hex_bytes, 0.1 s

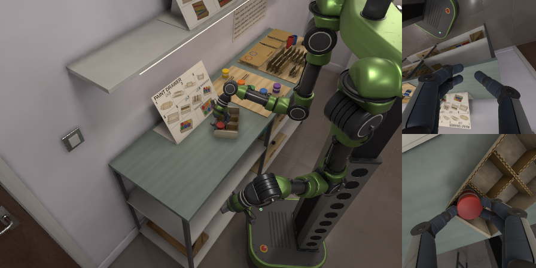R 86 1132 1111, 4 100 3, 80 -6 60, 38, tips 0 -28 145, 12 28 146, -12 27 146. L 102 986 533, -12 92 36, -90 5 -43, 20, tips 0 19 145, 12 -18 147, -12 -18 147. Base. Camera 2062, -1 74 68, 100 2 0

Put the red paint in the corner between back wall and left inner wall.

7FC7F57D7800800800AD48007ED80180080E80080080F801800800800800800800D6E800800800800800800800800800800800800
